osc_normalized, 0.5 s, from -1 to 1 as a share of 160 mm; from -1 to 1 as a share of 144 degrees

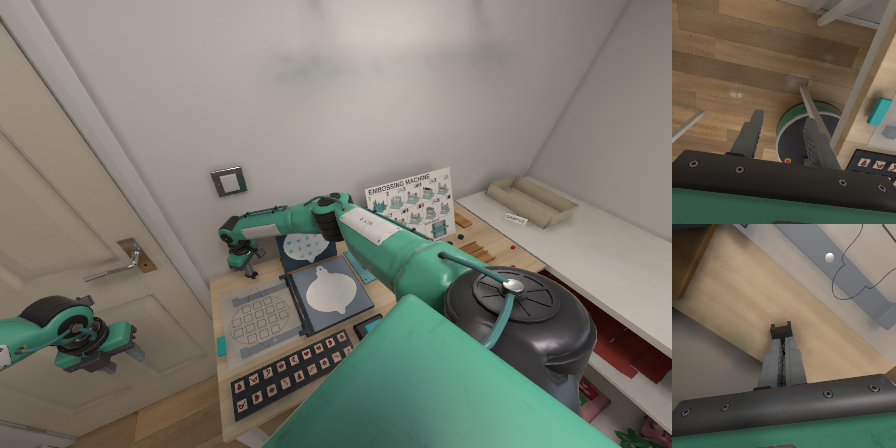R 739 -205 31, 0 0 -100, -51 86 0, 4. L 610 160 134, 1 0 -100, -29 -96 0, 47. Base. Camera 119 -58 751, 54 -52 -66, -69 -73 0

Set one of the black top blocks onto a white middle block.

[-0.086, 0.002, 0.238, 0.000, 0.000, 0.000, 1.00, 0.000, 0.000, 0.000, 0.000, 0.000, 0.000, 0.15, 0.000, 0.000, 0.000]
